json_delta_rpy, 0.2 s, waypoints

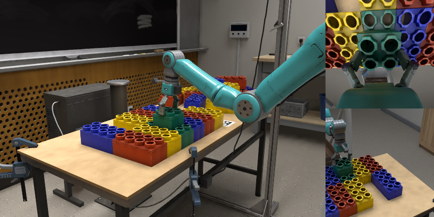R 1003 -104 842, 12 -1 -99, 0 -100 1, 90. Camera 263 935 1184, 58 -78 -25, -80 -59 -1

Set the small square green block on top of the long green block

{"arm": {"position": {"x": -0.5, "y": 0.2, "z": 0.0}, "rotation": {"roll": -0.1, "pitch": -0.1, "yaw": 0.0}, "grip": 1.00}}
